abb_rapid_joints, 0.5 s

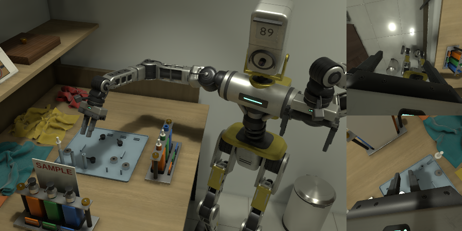R joints 45 83 -37 84 -95 66 -2, 491 -543 199, 53 1 -85, 0 -100 -1, 22. L joints 155 43 -122 94 -46 104 -137, 369 236 443, 0 0 -100, 0 -100 0, 110. Torso joints 430. Base. Camera 1176 293 977, -71 -44 -55, -54 84 4
T_ROB_R: MoveAbsJ [44.8,82.7,-36.6,83.8,-94.6,65.9,-2.2], vmax, fine, tool0;
T_ROB_R: g_MoveTo 22.5;
T_ROB_L: MoveAbsJ [154.7,43.0,-122.4,93.5,-45.6,104.4,-137.1], vmax, fine, tool0;
T_ROB_L: g_MoveTo 110.0;
Set_torso [429.8];
Set_base [0.0,0.0,0.0];

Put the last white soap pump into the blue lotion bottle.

T_ROB_R: MoveAbsJ [62.6,63.3,-38.8,51.6,-122.4,70.5,11.3], vmax, fine, tool0;
T_ROB_L: MoveAbsJ [154.8,43.0,-122.4,93.6,-45.5,104.5,-137.1], vmax, fine, tool0;
